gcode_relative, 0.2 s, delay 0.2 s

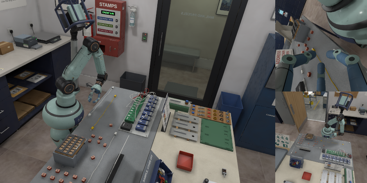R 158 93 1004, 0 -86 -50, 1 50 -86, 26, tips 0 -21 147, 19 11 147, -18 10 147. Base. Camera 882 -1197 2023, -21 82 -53, 95 29 8

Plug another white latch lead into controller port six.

G91 G1 X0.5 Y-3.6 Z-29.3 A0.0 B0.0 C0.0 S26.5
